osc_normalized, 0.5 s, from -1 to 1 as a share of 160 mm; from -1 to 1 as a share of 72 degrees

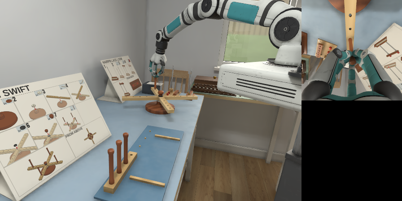R 847 -71 182, 25 -3 -97, 95 22 23, 9, tips 0 -12 146, 12 -3 147, 8 11 146, -6 10 147, -11 -3 147. Camera -209 736 428, 77 -56 -31, -58 -81 4

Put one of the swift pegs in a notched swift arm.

[-0.003, 0.003, -0.042, 0.000, 0.000, 0.000, 1.00, 0.000, 0.000, 0.000, 0.000, 0.000, 0.000, 0.000, 0.000, 0.000, 0.000, 0.000, 0.000, 0.000, 0.000, 0.000]
